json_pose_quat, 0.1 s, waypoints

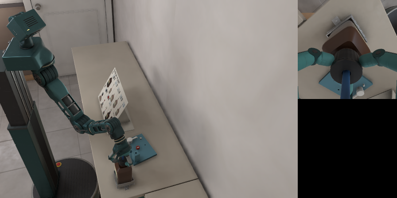R 469 -347 177, 0 0 -100, -58 82 0, 43, tips 0 -31 137, 25 14 136, -25 14 135. Base. Camera 462 -1207 1377, 12 75 -66, 99 -13 3
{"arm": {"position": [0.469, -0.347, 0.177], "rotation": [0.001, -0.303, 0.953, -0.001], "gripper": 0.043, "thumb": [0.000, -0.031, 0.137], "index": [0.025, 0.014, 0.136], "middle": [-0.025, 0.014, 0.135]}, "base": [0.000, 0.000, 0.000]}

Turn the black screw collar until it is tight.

{"arm": {"position": [0.470, -0.347, 0.178], "rotation": [0.001, -0.050, 0.999, 0.000], "gripper": 0.029, "thumb": [0.000, -0.027, 0.135], "index": [0.019, 0.011, 0.133], "middle": [-0.020, 0.011, 0.133]}}
